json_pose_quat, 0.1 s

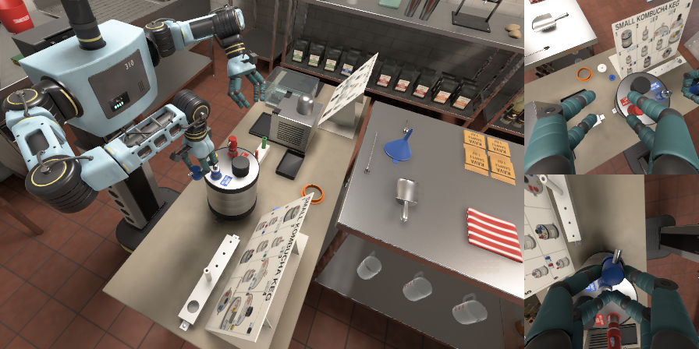R 432 -80 1063, -1 0 -100, -99 14 1, 20, tips 19 -17 130, 19 20 131, -19 6 127, -19 -5 127. L 482 150 1180, 51 -26 -82, -45 -89 1, 41, tips 18 29 131, 19 -29 131, -19 -29 131, -19 29 131. Base. Camera 780 -489 1682, -22 59 -78, 90 42 7
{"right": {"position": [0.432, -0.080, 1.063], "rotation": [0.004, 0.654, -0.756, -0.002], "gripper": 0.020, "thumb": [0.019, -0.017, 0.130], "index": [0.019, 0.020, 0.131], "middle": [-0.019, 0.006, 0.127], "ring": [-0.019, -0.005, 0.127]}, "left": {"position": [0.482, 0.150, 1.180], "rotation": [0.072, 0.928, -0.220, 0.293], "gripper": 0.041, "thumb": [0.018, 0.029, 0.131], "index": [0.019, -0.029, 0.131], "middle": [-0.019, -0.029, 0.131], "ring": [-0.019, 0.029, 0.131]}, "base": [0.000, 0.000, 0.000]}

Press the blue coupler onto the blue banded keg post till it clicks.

{"right": {"position": [0.443, -0.029, 1.082], "rotation": [-0.002, 0.773, -0.634, -0.002], "gripper": 0.006, "thumb": [0.019, 0.000, 0.123], "index": [0.019, -0.009, 0.118], "middle": [-0.019, -0.008, 0.119], "ring": [-0.019, 0.009, 0.119]}, "left": {"position": [0.482, 0.151, 1.180], "rotation": [0.073, 0.928, -0.220, 0.293], "middle": [-0.019, -0.028, 0.131]}}
